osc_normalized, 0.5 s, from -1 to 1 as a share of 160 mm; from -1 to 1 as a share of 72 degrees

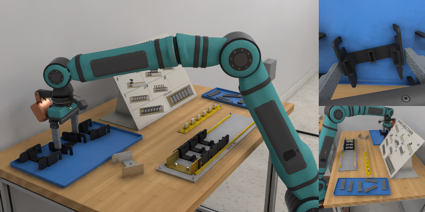R 635 578 890, 0 0 -100, -49 87 0, 101. Camera -521 1189 1504, 70 -61 -37, -67 -75 -2

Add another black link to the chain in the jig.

[-0.001, 0.003, 0.048, -0.001, 0.001, -0.001, -0.51]
